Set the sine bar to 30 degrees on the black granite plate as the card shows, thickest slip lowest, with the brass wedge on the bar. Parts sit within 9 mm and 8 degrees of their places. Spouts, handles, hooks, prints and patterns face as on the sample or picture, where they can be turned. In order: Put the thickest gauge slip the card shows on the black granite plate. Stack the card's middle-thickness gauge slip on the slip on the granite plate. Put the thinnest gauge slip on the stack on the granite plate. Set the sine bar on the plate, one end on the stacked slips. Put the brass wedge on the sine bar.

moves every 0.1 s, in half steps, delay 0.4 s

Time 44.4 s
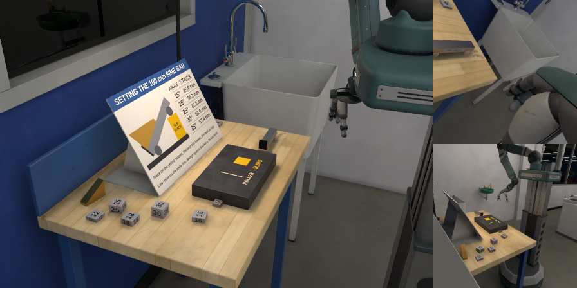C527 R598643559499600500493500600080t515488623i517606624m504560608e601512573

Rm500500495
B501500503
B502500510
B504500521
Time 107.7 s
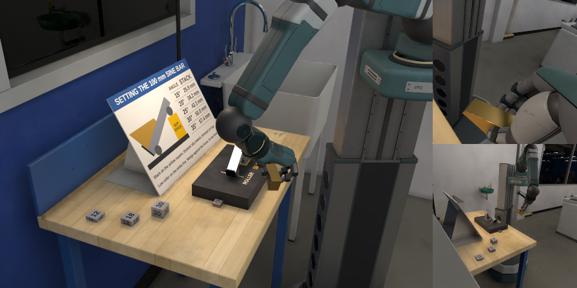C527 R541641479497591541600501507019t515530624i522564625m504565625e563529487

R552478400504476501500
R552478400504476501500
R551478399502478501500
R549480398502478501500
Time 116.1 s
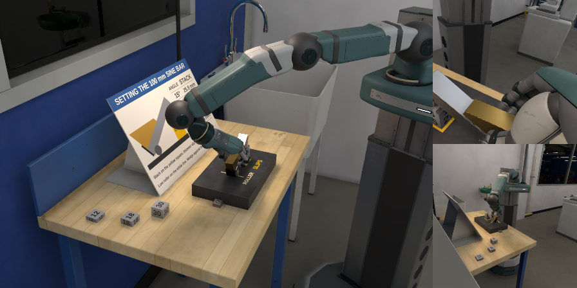C527 R516657529516587547595500468030t515524624i520570625m505569625e558578532

R500484500t500488500i501512500m499513500
R500468500t500481500i501519500m499518500
R506448502m500517500
R514438503i500509500
R522432504
R526436505m500501499
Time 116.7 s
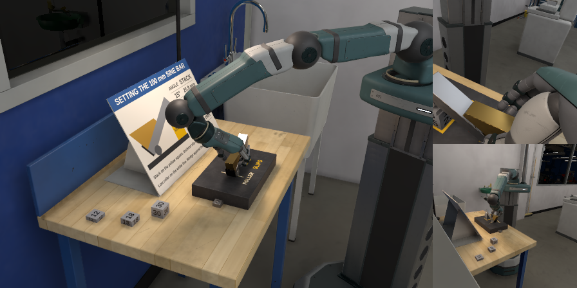C527 R516655529516587547595500468044t515518625i521577626m504577626e558577532

R521446505
R517460506501500498500
R509478503
hold
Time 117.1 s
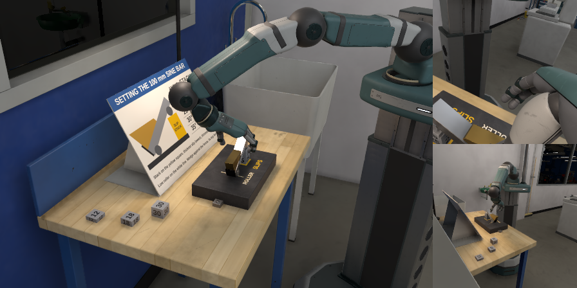C527 R520642530516587547595500468070t515505624i521589626m504589626e560557532

hold
hold
hold
hold
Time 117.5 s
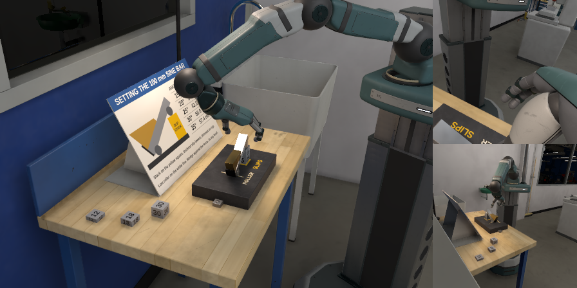C527 R522636530516587547595500468070t515504624i521589626m504589625e562551532

hold
hold
hold
hold
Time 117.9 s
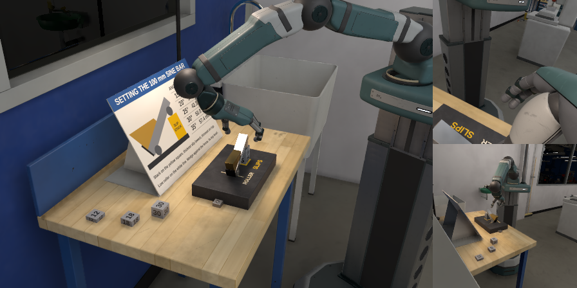C527 R522636530516586547595500468070t515504624i521589626m504589625e562552532

hold
hold
hold
hold
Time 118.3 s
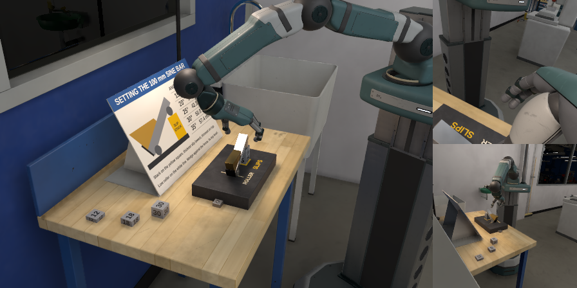C527 R522636530516586548595500468070t515504624i521589626m504589625e562552532

done
